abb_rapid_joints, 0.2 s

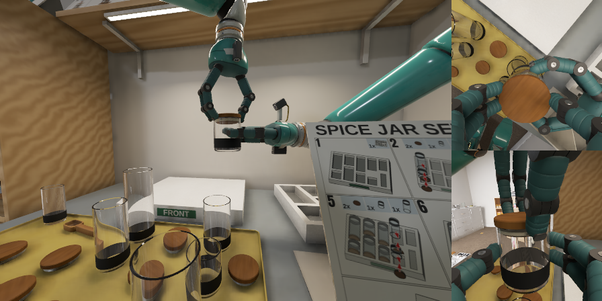R joints 120 72 -121 97 42 59 135, 523 -73 249, 1 100 1, 100 -1 0, 52, tips 0 -38 145, 12 32 147, -12 31 147. L joints 137 27 -82 63 -68 98 -6, 522 -66 291, 0 2 -100, 31 -95 -2, 51, tips 0 33 144, 12 -34 146, -12 -35 146. Torso joints 396. Base. Camera 188 -13 238, 99 -14 -8, -14 -99 0
T_ROB_R: MoveAbsJ [120.3,72.0,-120.7,96.6,42.2,58.5,134.8], vmax, fine, tool0;
T_ROB_R: g_MoveTo 51.8;
T_ROB_R: Set_thumb [0.0,-37.5,145.3];
T_ROB_R: Set_index [11.5,31.5,146.5];
T_ROB_R: Set_middle [-11.5,31.3,146.5];
T_ROB_L: MoveAbsJ [137.1,27.1,-81.7,62.7,-68.3,97.5,-5.9], vmax, fine, tool0;
T_ROB_L: g_MoveTo 50.7;
T_ROB_L: Set_thumb [0.0,33.0,144.5];
T_ROB_L: Set_index [11.5,-34.3,146.2];
T_ROB_L: Set_middle [-11.5,-35.3,146.2];
Set_torso [395.8];
Set_base [0.0,0.0,0.0];

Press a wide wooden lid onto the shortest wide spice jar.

T_ROB_R: MoveAbsJ [120.2,71.9,-120.9,96.6,42.1,58.4,134.9], vmax, fine, tool0;
T_ROB_R: g_MoveTo 36.9;
T_ROB_R: Set_thumb [0.0,2.2,130.4];
T_ROB_R: Set_index [11.5,-3.3,134.5];
T_ROB_R: Set_middle [-11.5,-3.5,134.6];
T_ROB_L: MoveAbsJ [137.3,27.0,-81.6,62.5,-68.1,97.7,-5.9], vmax, fine, tool0;
T_ROB_L: g_MoveTo 36.0;
T_ROB_L: Set_thumb [0.0,-5.9,128.1];
T_ROB_L: Set_index [11.5,-1.2,136.3];
T_ROB_L: Set_middle [-11.5,-0.9,135.6];
Set_base [0.0,-0.1,0.0];
